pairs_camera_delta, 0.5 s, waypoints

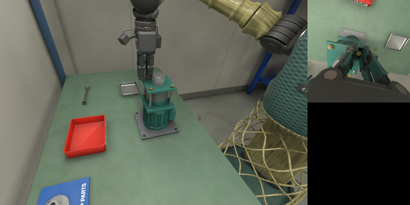R -32 -106 541, -4 79 61, -21 -61 77, 16. Camera 1234, 5 -79 -61

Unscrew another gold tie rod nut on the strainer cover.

position x=+0 y=+1 z=+1 rotation rx=-2.3 ry=+48.1 rz=+37.2
